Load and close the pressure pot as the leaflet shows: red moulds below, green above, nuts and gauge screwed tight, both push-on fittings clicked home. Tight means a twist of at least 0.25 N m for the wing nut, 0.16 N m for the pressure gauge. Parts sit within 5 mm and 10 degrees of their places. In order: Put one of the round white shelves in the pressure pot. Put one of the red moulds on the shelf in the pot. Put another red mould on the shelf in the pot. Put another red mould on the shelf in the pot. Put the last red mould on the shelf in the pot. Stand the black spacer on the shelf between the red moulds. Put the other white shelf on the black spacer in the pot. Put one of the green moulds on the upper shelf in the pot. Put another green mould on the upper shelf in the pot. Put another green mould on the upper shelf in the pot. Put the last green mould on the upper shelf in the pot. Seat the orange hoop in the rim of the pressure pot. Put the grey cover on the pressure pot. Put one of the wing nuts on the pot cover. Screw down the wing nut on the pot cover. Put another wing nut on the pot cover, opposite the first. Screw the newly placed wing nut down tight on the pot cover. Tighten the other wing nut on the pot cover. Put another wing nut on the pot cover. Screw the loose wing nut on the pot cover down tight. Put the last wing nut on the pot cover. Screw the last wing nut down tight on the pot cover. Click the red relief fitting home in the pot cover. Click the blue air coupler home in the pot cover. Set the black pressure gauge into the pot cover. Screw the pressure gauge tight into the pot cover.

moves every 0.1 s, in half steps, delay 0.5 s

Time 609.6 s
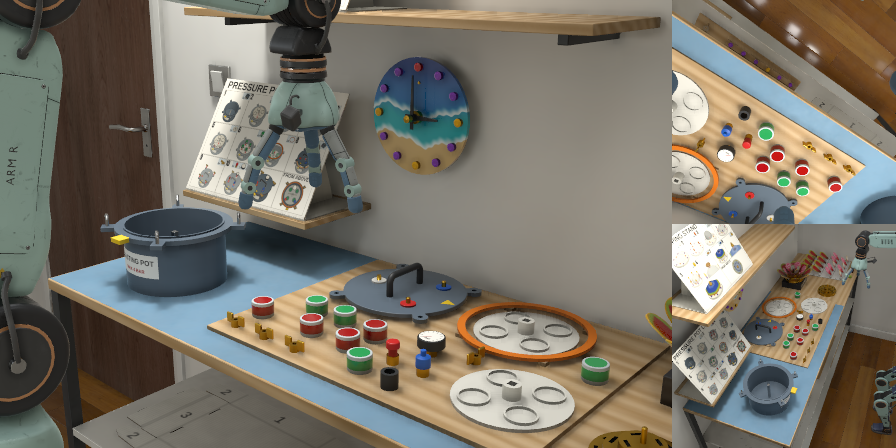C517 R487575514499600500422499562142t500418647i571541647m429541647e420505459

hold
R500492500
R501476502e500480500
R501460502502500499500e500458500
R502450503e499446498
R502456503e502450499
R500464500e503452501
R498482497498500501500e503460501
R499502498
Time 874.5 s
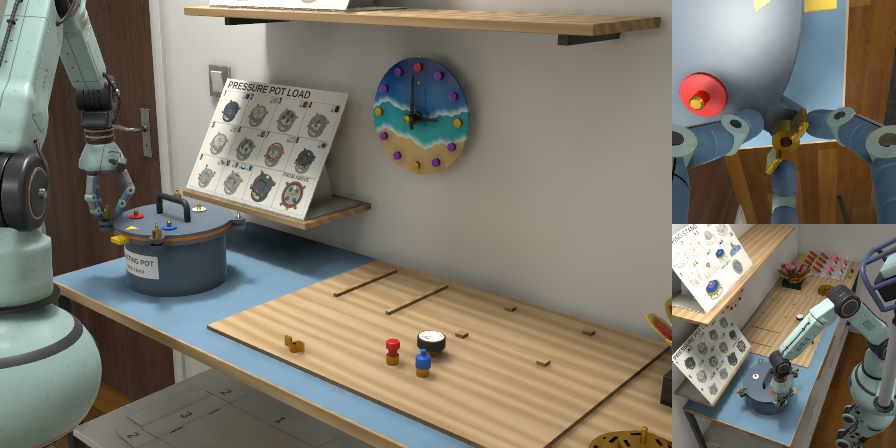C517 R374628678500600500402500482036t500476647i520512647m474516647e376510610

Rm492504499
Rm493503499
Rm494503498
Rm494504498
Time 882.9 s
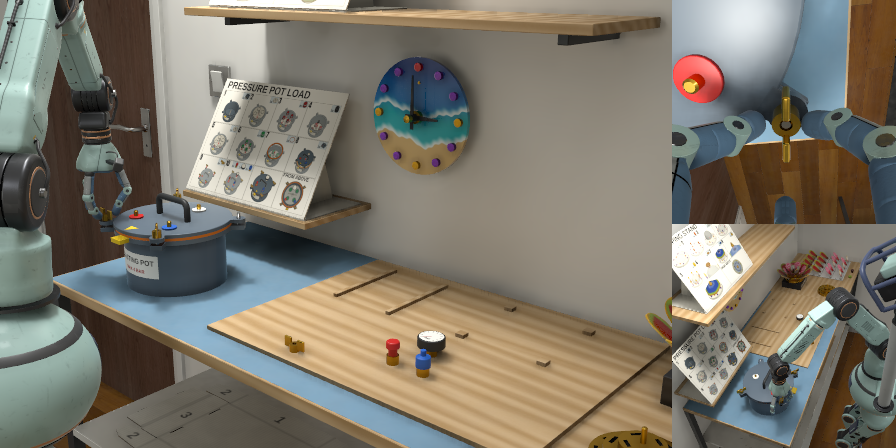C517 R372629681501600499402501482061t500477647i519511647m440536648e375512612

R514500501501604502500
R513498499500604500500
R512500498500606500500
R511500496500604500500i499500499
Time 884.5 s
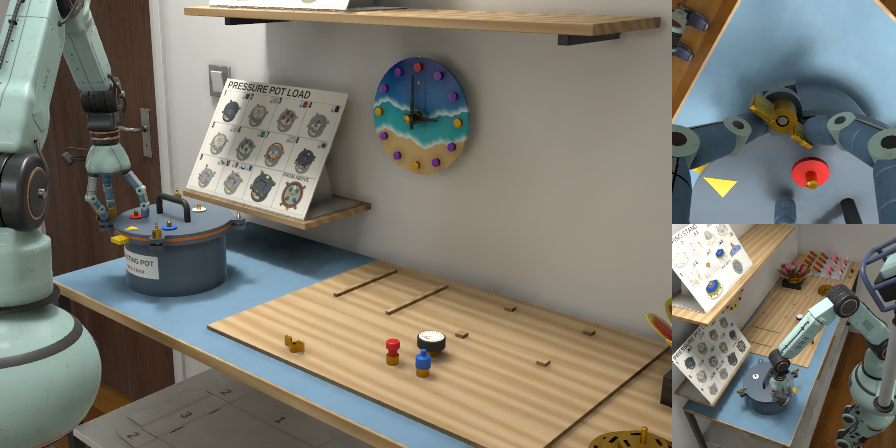C517 R377629677501600500567500574061t500477647i517514645m440536648e378510610

Rt500498500i480502493
R498502504500506500500t500496500i474507492
Rt500493501i472506491
hold
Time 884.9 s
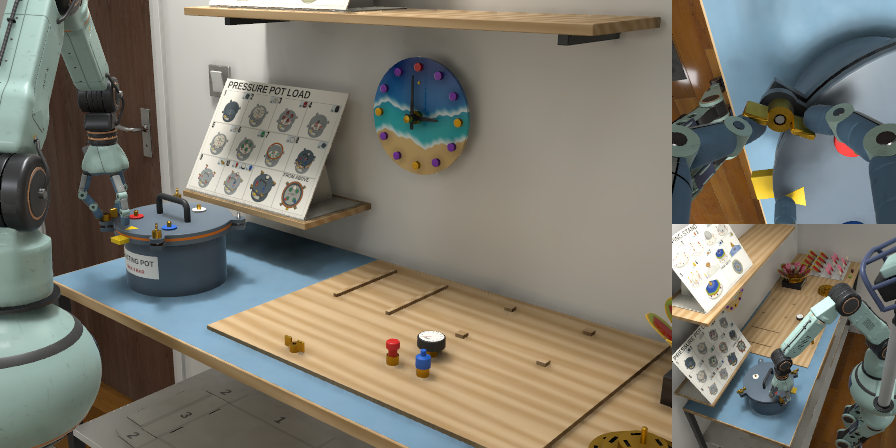C517 R377628675500600500600500505063t500478647i525510649m440536648e377509608

R501500502500498500500t500495502i494501499m501498499
R504500502500478500500m507495499
R505500504498456501500m507495499
R505502504498442501500t500496501m508495500
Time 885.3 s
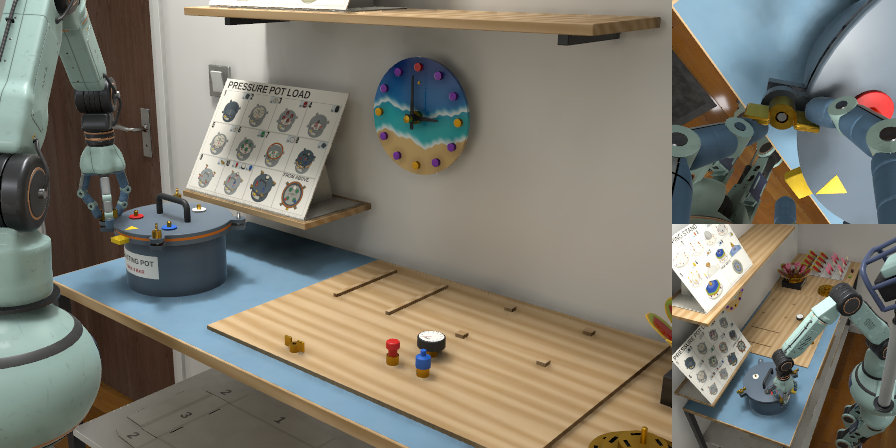C517 R375628674500600500598500478064t500479646i527509648m440536648e377509608

R505498504500444500500i497500499m509494500
R504480502500464500500m510494500
R507462496m509494500
R531458473499496498500m510494500
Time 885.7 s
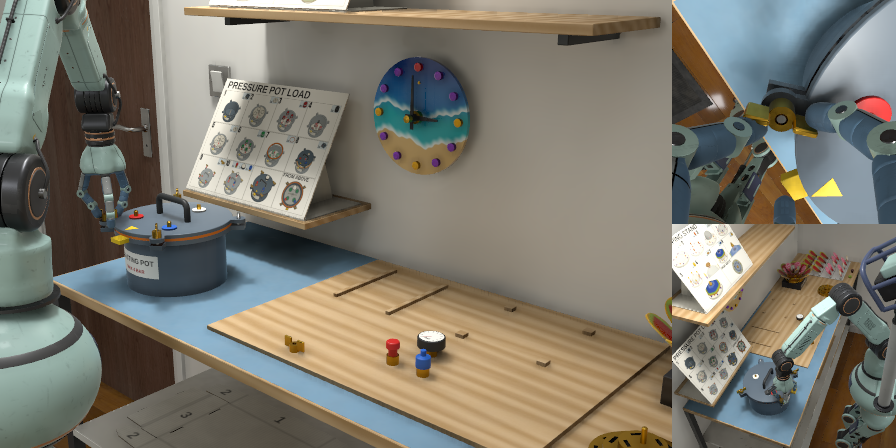C517 R376628675500600500599500486061t500478646i525511648m442534647e377509608

R556464450500494500500m510494500
R574480435500492500500m510494500
R580492430499492498500m511494500
R581500429499490498500m511494500
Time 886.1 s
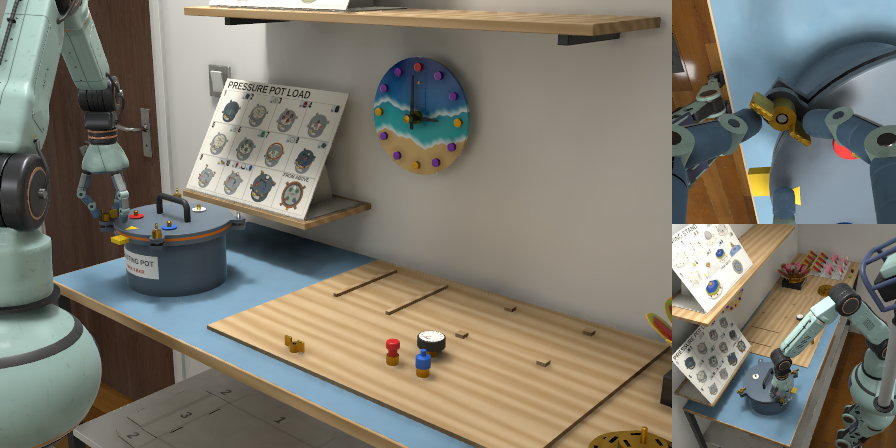C517 R377627676500600500597500523053t500474647i520511647m453527647e377509608

R581502429500490500500i502501500
R583502428500488500500i502502500m507496500
R583504428497488499500
R583504428497488499500
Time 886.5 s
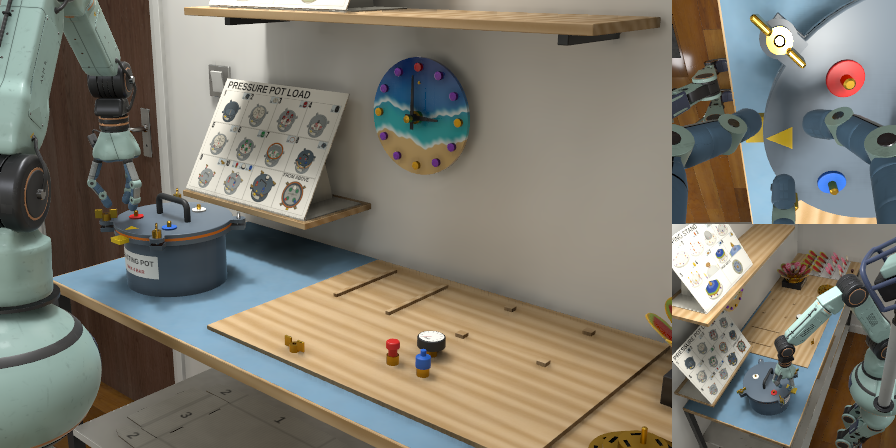C517 R387620666500600500596500527044t500474647i520511647m464520647e381502598

R581504429499488498500
R580504427499486498500
R581504429499486498500
R583504428499486498500
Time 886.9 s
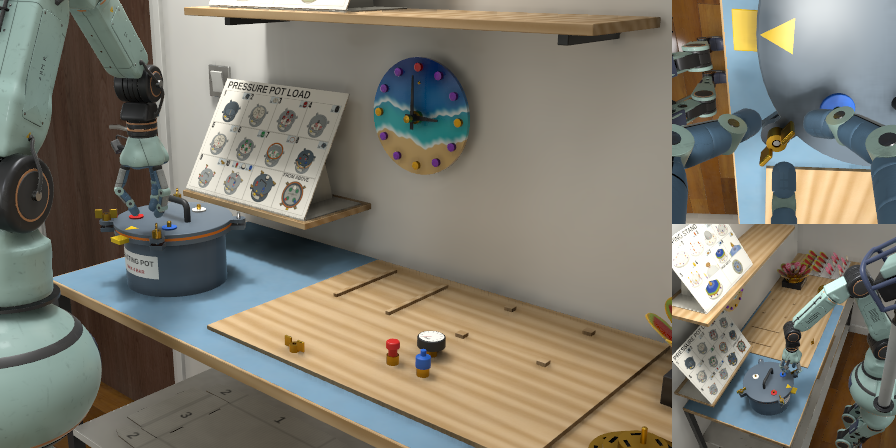C517 R405620651499600501594500535037t500474647i521512647m475515647e386498588

R583506428497486499500
R582504430496488498500
R584504429498488497500
R581504429499486498500
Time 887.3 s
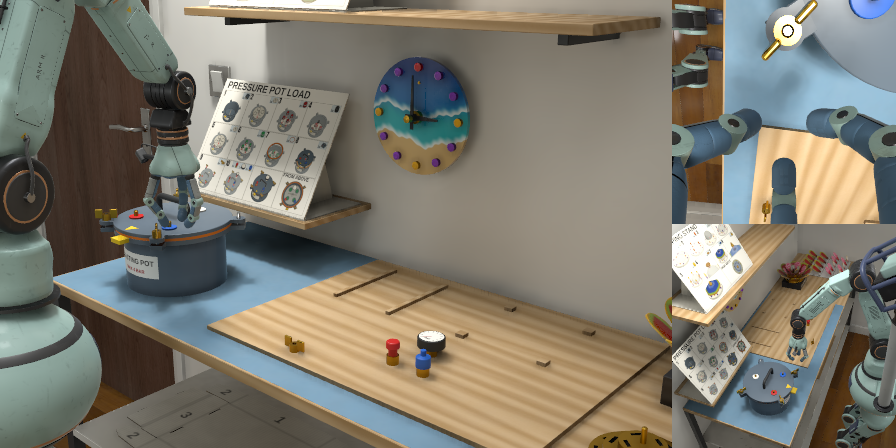C517 R423620635499600500590500544036t500474647i522513647m477513647e391497581

R583506428499486498500
R584512429499486498500
R581520431497488499500
R577534433497488499500
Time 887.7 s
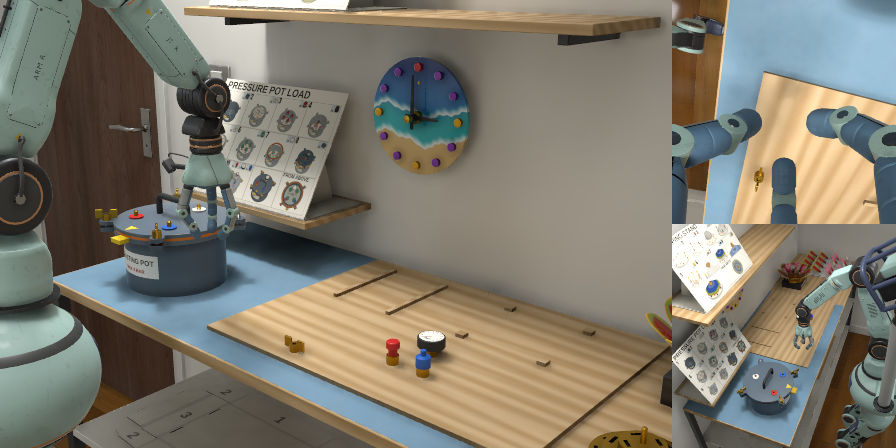C517 R441621619500600500585500553036t500474647i522513647m477513647e397497577

R573550438499488498500
R564568447499490498500
R551582457499490498500
R534590474499490498500
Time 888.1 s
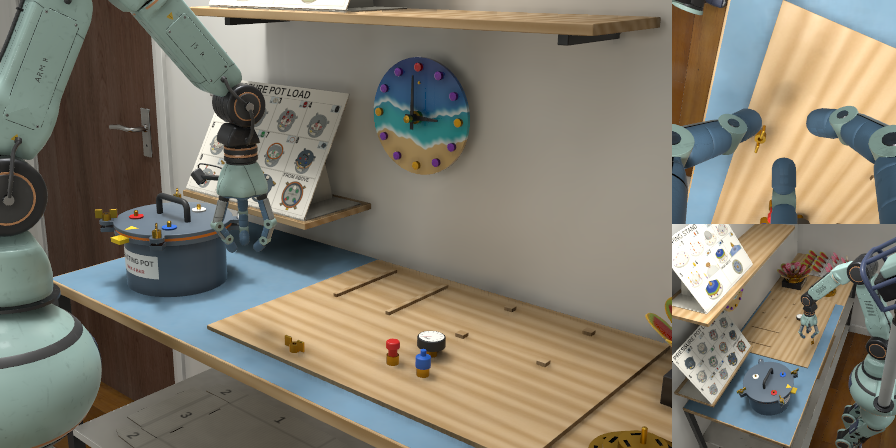C517 R459623603500600501579500561036t500474647i522513647m477513647e404498573

R520588486499492498500
R509566495
R503542498499498498500
R500520500
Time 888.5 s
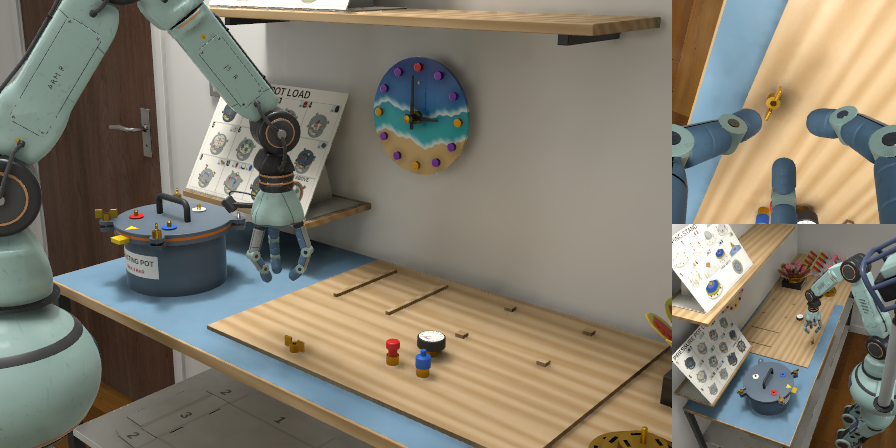C517 R474633589500600500573500568036t500474647i522513647m477513647e419505572

R500506500
hold
hold
R500514500500498500500
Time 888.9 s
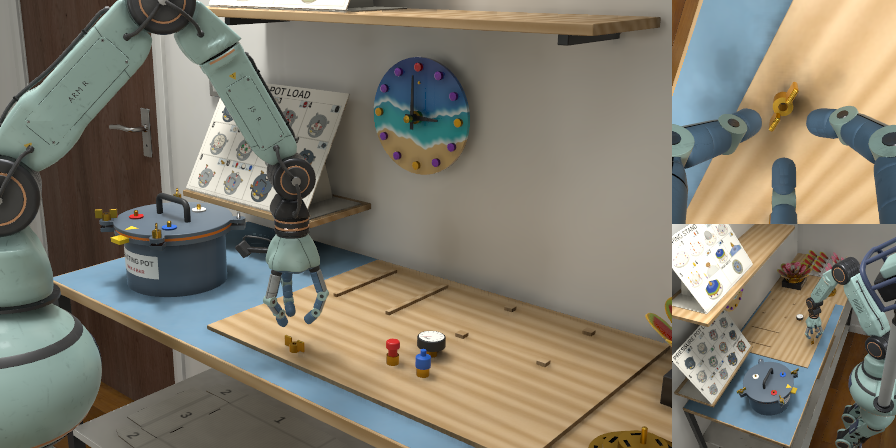C517 R479651585500600500570500572036t500474647i522513647m477513647e432516574

R498528501501498502500
R499538503
R501538502
R500532500502500499500
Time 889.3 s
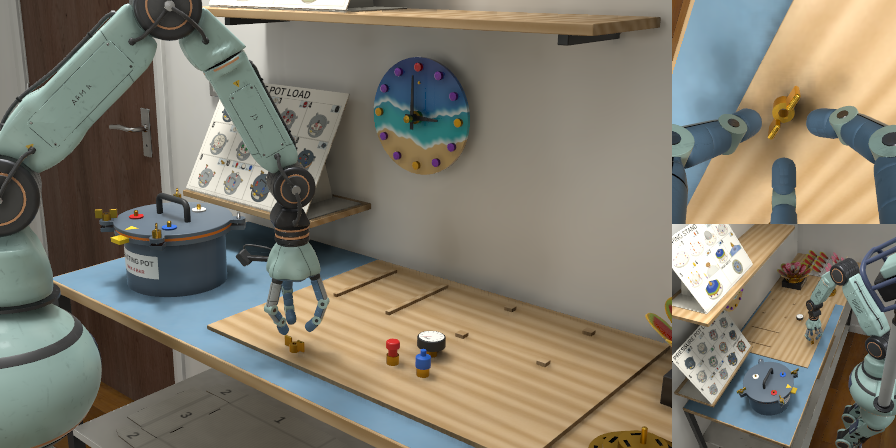C517 R479653585500600499569500572036t500474647i522513647m477513647e433517574

R500522500
hold
hold
hold
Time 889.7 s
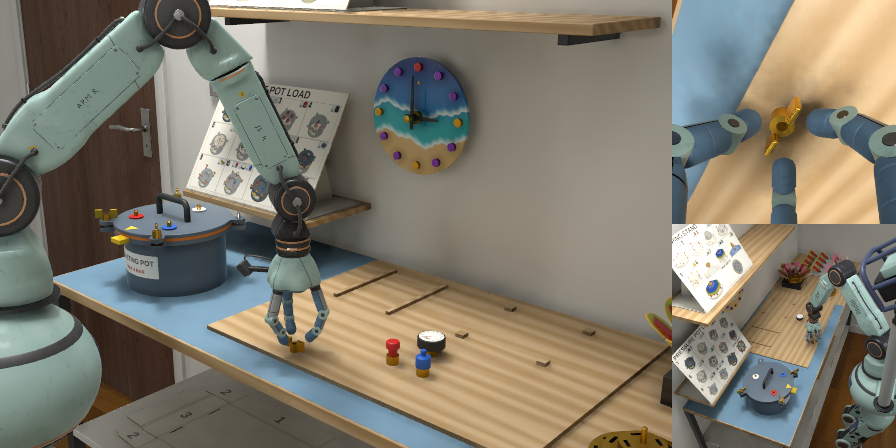C517 R479660585500600500569501573036t500474647i522513647m477513647e436520575

Rt500505500i495497500m505497500
R500502500
Rt500505500i495497500m505497500
Rt500505500i495497500m505497500
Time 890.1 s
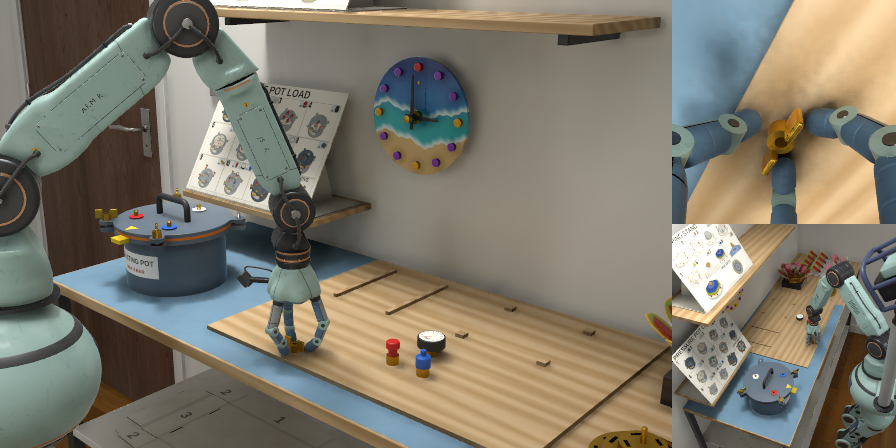C517 R479663585500600500569500573036t500474647i522513647m477513647e439524576

Rt500505500i495497500m505497500
Rt500505500i495497500m505497500
Rt500506500i495497500m506497500
Rt500500499i494496499m502499499
Rt500500499i494496499
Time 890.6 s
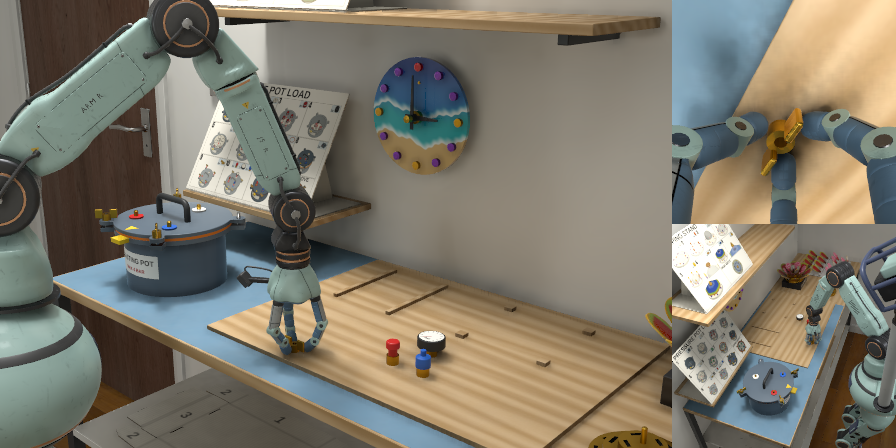C517 R479663585500600501569499573026t500479647i518510647m482510647e439524576

Rt500502499i497498499m503498499
Rt500511496i492495495m510494495
Rt500517493i485491490m518489490
Rt500520490i480488486m523486485
